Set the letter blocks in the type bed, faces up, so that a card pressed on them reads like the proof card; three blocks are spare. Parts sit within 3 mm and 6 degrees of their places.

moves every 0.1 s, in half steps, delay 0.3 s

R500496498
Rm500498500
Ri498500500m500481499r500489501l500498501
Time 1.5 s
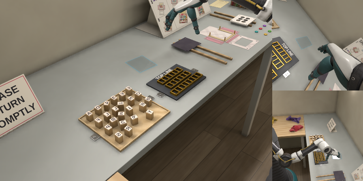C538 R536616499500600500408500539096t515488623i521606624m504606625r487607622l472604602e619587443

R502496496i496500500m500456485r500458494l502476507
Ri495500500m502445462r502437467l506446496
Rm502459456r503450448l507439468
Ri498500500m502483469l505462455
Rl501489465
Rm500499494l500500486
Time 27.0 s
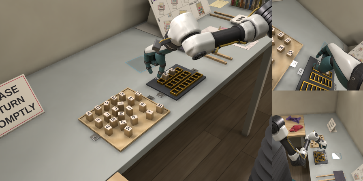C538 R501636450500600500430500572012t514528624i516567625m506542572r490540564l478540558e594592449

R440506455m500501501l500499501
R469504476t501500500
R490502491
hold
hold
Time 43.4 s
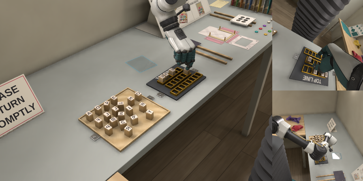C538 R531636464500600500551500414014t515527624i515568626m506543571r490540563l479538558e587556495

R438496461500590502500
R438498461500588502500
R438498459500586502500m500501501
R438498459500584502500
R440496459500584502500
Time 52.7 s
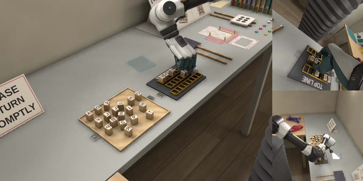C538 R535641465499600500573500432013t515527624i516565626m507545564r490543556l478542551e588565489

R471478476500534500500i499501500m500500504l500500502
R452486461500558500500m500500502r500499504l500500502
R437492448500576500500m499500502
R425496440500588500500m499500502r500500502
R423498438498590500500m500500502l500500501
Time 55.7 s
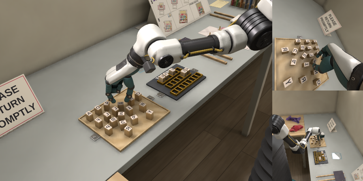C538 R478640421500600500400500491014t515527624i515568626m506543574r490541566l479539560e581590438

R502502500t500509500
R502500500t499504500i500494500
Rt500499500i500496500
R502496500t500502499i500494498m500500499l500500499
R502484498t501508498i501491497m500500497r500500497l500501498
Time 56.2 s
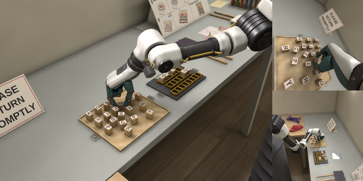C538 R478643421500600500400500491007t515531625i516564626m506544574r490541566l479539560e581590437

R502468500t501513496i501490496l501500497
R504452500500498500500m500500497r500500497l501501497
R506444504500492500500m500500497r500500497
R517454515500476500500t501511497i502489497m500500497l501500498
R528470532500458500500m500500497r499500497l500500498
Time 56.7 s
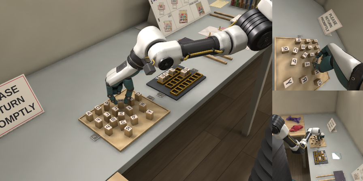C538 R478638421500600500400500491006t515531624i515561625m506544571r491540563l479539557e581590439

R545488549500436500500
R557492559500420500500m500500497r500500497l500500498
R565496564498410500500
R567496562498406498500m500500497r500501498l500501498
R569496560498406498500
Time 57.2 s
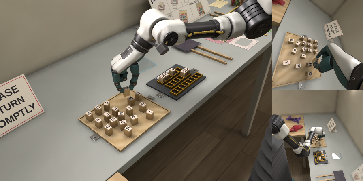C538 R486632430500600501412500453006t515532624i516562625m506544567r490540559l479540554e585586460

R571496558498408500500m500501497r500501499
R575496556498408500500
R577496554498406498500r500501499l500501499
R579496550500408498500
R579496548500408498500
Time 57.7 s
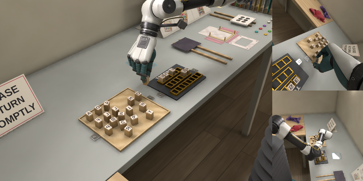C538 R503632445499600501471500404007t515532624i516562625m506545563r490541557l478541552e584568485

R584498547500408498500r499501499
R582498545498410498500
R576498538500420498500
R562500529500436498500
R541510518500458498500
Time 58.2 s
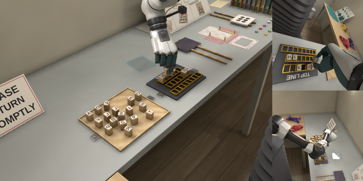C538 R522632456499600500547500412007t515532624i516562625m506545563r490543556l478542551e583562489

R520518509500478498500
R506520500
R502516498
R500508498502500500500
hold
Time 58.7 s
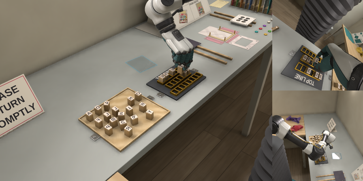C538 R531636461500600499573500432007t515532624i516562625m506545563r490543556l478542551e585564488

R502498498
hold
hold
hold
R500502498500502500500
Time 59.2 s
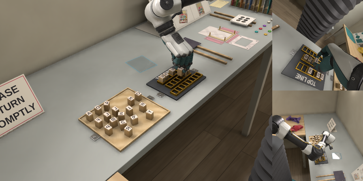C538 R531637461500600500573500432007t515532624i516562625m506545563r490543556l478542551e585566487

R500508498
R500512498
R500512498
R500510498
R502510498
hold
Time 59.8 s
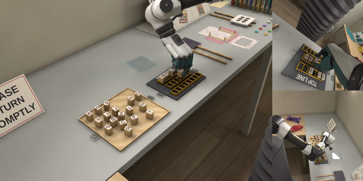C538 R531640461500600500573500431007t515532624i516562625m506545563r490543556l478542551e585568486

hold
Rt502511497
hold
R500498498
hold
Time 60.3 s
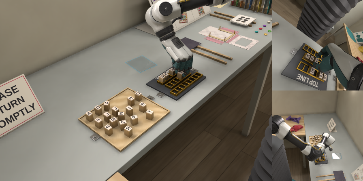C538 R531641461500600500573500431007t515532624i516562625m506545563r490543556l478542551e585569484

hold
R500500498
R502504498t501508498i501492498
R502506498t500503499i500497499
Rt500499500i500501500
Rt500497500i500503500
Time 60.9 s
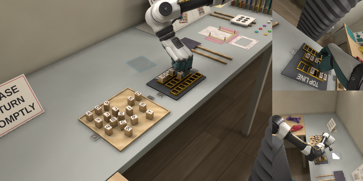C538 R531642461500600500573500431007t516531624i516562625m506545563r490543556l478542551e585570484

Rt500497500i500503500
R500490498
R500480498i500502500m500500501r500500501l500500501
R500470498500502500500m500499503r500499502l500499502
R498466494500504500500m500499506r500499504l501498503
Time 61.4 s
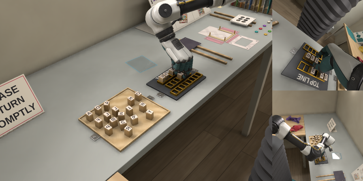C538 R531643461500600500573500431011t516529624i516565626m506545563r490543556l478542551e585570484

R487468481500518500500m500500506r501497504l501497504
R470476462500534500500i499499500r500499506
R449486435500558500500m500501504l501498503
R435492414500576500500m500500502r500501503l501500502
R425496402500588500500m500500502r500500502
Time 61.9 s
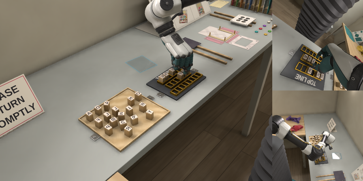C538 R529636459500600500567500426013t515528624i516567626m507544569r490540560l478539555e584566487

R421496400500592502500m500500502r500500502l500500501
R421496400500592502500l500500501
R419496397500592502500l500500501
R420498395500594502500m500499501l500501501
R420498395500594502500
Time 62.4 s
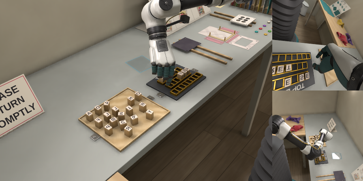C538 R513635438501600501506501400013t515528624i515566626m507544572r490540565l479538558e584574478

R419498397500594502500m500499501l500501501
R419498399502594502500
R429502408502586502500
R440506419502572502500
R459508444502550502500
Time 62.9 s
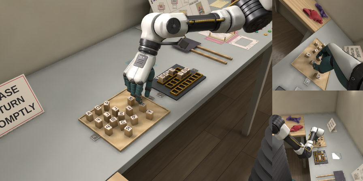C538 R493636413501600499433500426012t515528624i515566626m507543574r490541566l478539559e584589447

R478504469504528504500
R493502490504512502500
R500498496502504502500
hold
hold
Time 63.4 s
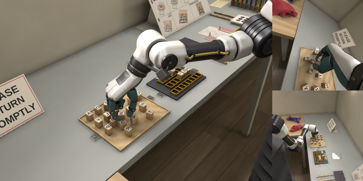C538 R481637399500600500407500463012t515528624i515566626m507543574r490541566l478539560e581590426

hold
R502508498
R502518500
R502522500
R502518500
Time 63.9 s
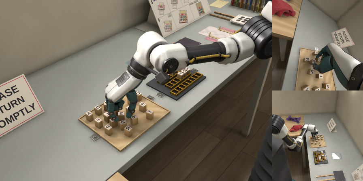C538 R481638399500600500407500464012t515528624i515566626m507543574r490541566l478539560e581590426

R502512498
R502506498t500503501i501494500
R502502498
R504502500t500504500i501494500
Rt499502499i500497499
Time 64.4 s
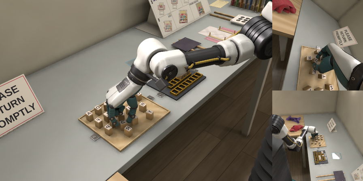C538 R481643399500600500407500464011t516528624i515565626m507543574r490541566l478539560e581590426

R502496500t500507498i501494498m500500499r500500499l501500499
R502482498t501511497i502490496m500500497r500500497l501500497
R502468498t502513496i502488496
R502452502500498500500t501512497m500500497r500500497l501500497
R503446510500494500500m500500497r500500497l500500498
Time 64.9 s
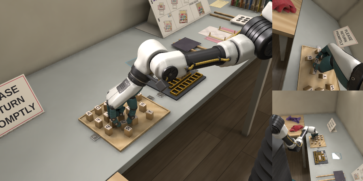C538 R481642399500600500407500464007t515530624i516560625m507543573r490541565l479539558e581590426

R508454534500476500500m500500497l500500498
R517472563500458500500m500500497r500500497l500500498
R523486593500438500500
R530494608500424498500m500500497r500501497l500501498
R540496616500414498500
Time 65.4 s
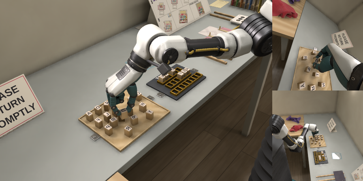C538 R482633405499600500413500451007t515530624i516560625m507544568r490540560l479540554e580590435

R550496617498408500500t502512497m500500497r500501498l500501498
R560494609498406500500
R571494600498406500500
R581494589498404498500m500501499r499501499l500501499
R592496579498404498500
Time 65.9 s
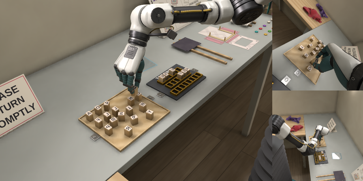C538 R492633432499600501466501406007t516530624i516560625m507544564r490541557l478541552e576577468

R602498570500406498500
R609498564500408498500
R603498552500416498500
R590500541500430498500
R563508525500452498500
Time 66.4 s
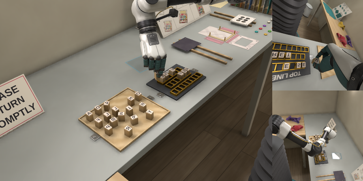C538 R514632451499600500544501410007t516531624i516560625m507545563r490542556l478542551e578568480

R535518512500474498500
R512520503
R504518498
R500510498
hold
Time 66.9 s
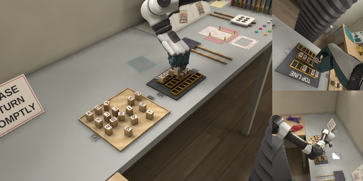C538 R528635457499600500573500432007t516531624i516560625m507545563r490542556l478542551e583568484

hold
hold
R502504496
R502508496
R502512496
R500512498
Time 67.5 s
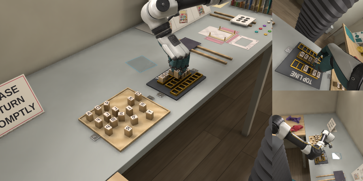C538 R528637457500600500573500432007t516531624i516560625m507545563r490542556l478542551e583570482

R500512498500502500500
R502510498
hold
R502500498
hold
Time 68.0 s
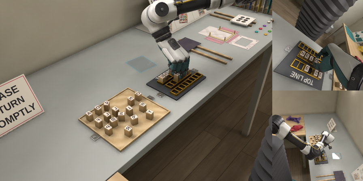C538 R528641457500600500572500431007t516531624i516560625m507545563r490542556l478542551e583572480

hold
R500500498
R500504498t501509498i501492498r500501500
R500506498t500503499i500497499
Rt500499500i500501500r500499500
R502500498t500497500i500503500r500499500
R502498498t500497500i500503500
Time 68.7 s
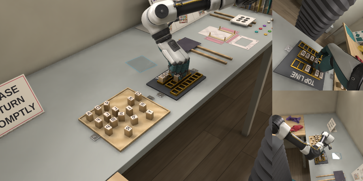C538 R528642457500600500572500431007t516531624i516561626m507545563r490542556l478542551e583573479

R502490498
R500480498t500499500i500502500m500500502r500499502l500499502
R500470498m500497504r500499504l500499503
R500464498500504500500t500499500i500502500m499499507l501498506
R496468492500516500500i499502500m499500504r500500506l501499504
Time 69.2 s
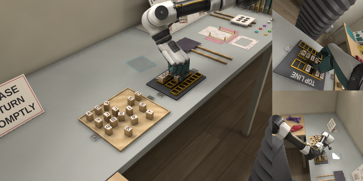C538 R528642457500600500572500431013t515527624i516565626m507545563r490542556l478542551e583572480

R489474485500532500500m500500503l500500503
R481486475500552500500m500500502r500500504l500500502
R474492469500570500500m500500502
R472496462500580500500m500500502r500500502l501500501
R470498460500586500500m500500502l501500501
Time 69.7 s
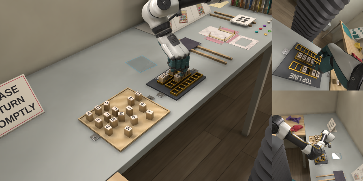C538 R526636455500600500562500421014t515526624i515568626m506543570r490541564l478540557e584566486

R470498460498586502500m500500502
R470498462498586502500
R470496462500588502500m500501502l500499501
R470496460500586500500
R470498458500586502500
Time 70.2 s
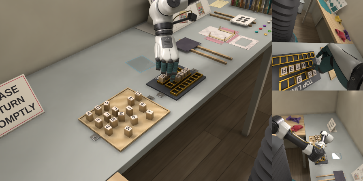C538 R519635447500600500498500400014t515526624i515568626m506543573r490541566l479540559e589561493

R468498458500586502500
R468498458500588502500
R468498458500586502500
R468498458502586502500
R468498460502588502500
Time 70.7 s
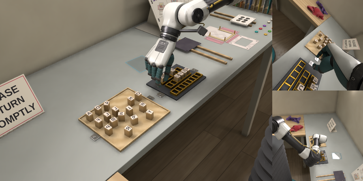C538 R512635438501600500431500427014t515526624i515568626m507543574r490541566l479539560e600574485

R468498460502588500500
R468498460502586500500
R468498460504586500500
R468500460504586500500
R472504462502580500500
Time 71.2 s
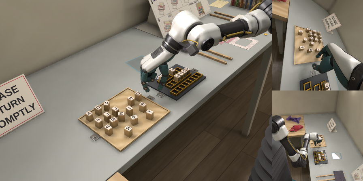C538 R504635428500600498400500492014t515526624i515568626m507543574r490541566l479539560e604593453

R476506467502568500500
R485506477502546500500
R493504486502526500500
hold
R502500498
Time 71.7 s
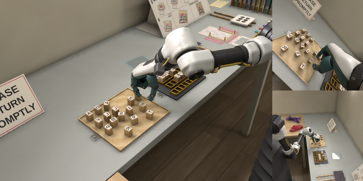C538 R497637420499600499416500554014t515526624i515568626m507543574r490541566l479539560e595595427

hold
R502498498
hold
R500502498
R500512498
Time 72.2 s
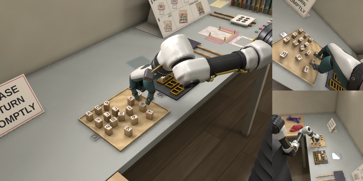C538 R496638419499600500420500560014t515526624i515568626m507543574r490541566l479539560e594595425

R502520498500502500500
R502520498
R502516500
R502510500
R502504500t500505500i501494500
R502502498
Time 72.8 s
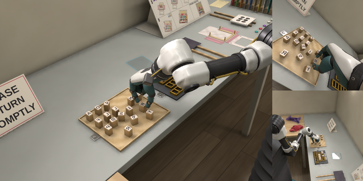C538 R496642419500600500420500560014t515526624i515568626m507543574r490541566l479539560e594595425

Ri500494500
Rt499504500i500494500
R500490498t500502499i500496499
R502478498t500507498i501492497m500500498r500500498l500501498
R502460500t501512496i502489495m500500497r500500497l501500497
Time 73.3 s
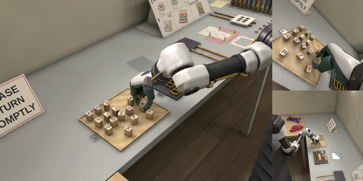C538 R496643419499600500420500560008t515530625i515563626m507543574r490541566l479539560e594595425

R502446504m500500497l501501497
R505448520i502489497m500500497r500500497l501501497
R508464542500502500500m500500497r500500497
R516480571500504498500m500500497l500500498
R525490594500506500500m500500497r500500497l500500498
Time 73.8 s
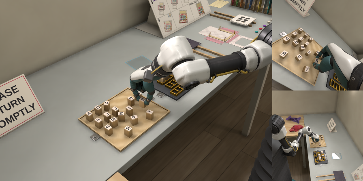C538 R496636419499600500420500560007t515531624i516561625m507544571r490540563l479540557e594595426

R540496602500506500500
R553498595500508500500m500500497r500501497l500501498
R570496578500508500500
R585496561502508500500m500500497r500501498l500501498
R590498547502506498500
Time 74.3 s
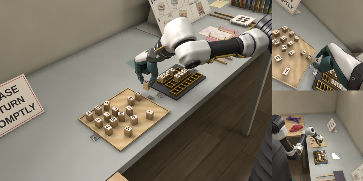C538 R502633440500600500423500563007t515531624i516561626m507544567r490540559l479540553e600594449

R580500532500506498500
R561506521m500501499r500501499
R536514510
R514520503
R504520498
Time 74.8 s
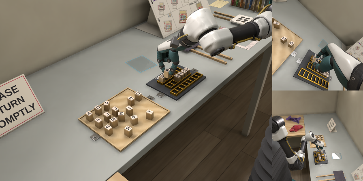C538 R521633453500600500427500568007t515531624i516561626m507544564r490541557l478541551e616588467

R500514498
hold
hold
hold
hold
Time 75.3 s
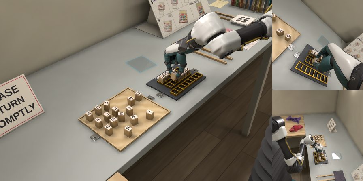C538 R524637454500600500427500568007t515531624i516561626m507545563r490542556l478541551e618589467

Rt502511497r499501499
R498498496
hold
hold
hold
R500504498500504500500
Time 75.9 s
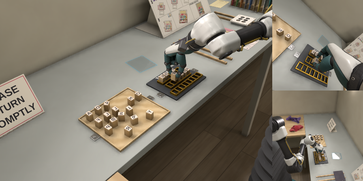C538 R524637454500600500427500568007t516531624i516561626m507545563r490543556l478541551e618589466

R500510500500506500500
R500512500
R498512500
R498512498
R498510498
R500506496
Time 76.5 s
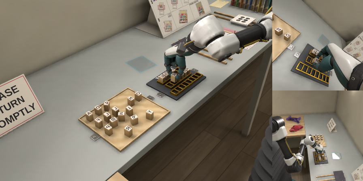C538 R524639454500600500429500570007t516531624i516561626m507545563r490543556l478541551e618590465

hold
hold
hold
R500502498
R500506498t501508498i501491497
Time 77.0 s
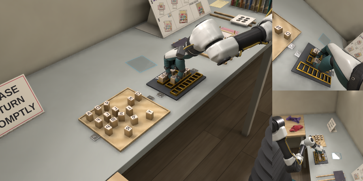C538 R524642454500600500429500570007t516531624i516561626m507545563r490543556l478541551e618590464

R500506498t500503499i500497499
Rt500499500i500501500
Rt500497500i500503500
Rt500497500i500503500
R500492498
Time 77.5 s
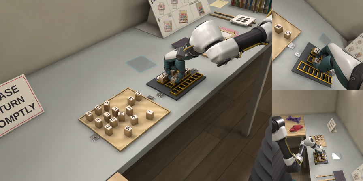C538 R524643454500600500429500570009t515530624i516562626m507545563r490543556l478541551e619590463

R500482498t500501500i500502500
R498470498t500501500i500503500m500500502r500499501l500499501
R494464494t500499500m500499505r500499502l501498503
R477468483500502500500m500500506r500498506l501498505
R456476468m499500506r500499504
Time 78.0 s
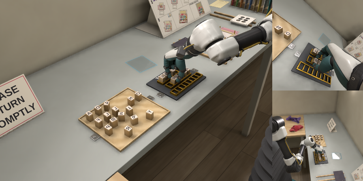C538 R524640454500600500429500570012t515528624i516565625m507545564r490543556l478541551e618590464

R427486446502502500500i499500500m499501504
R404494429502502500500m500500502r500498503l500500502
R388498418500504500500m500500502r500498503
R386500418r500499503l500500502
R394502422m500500502
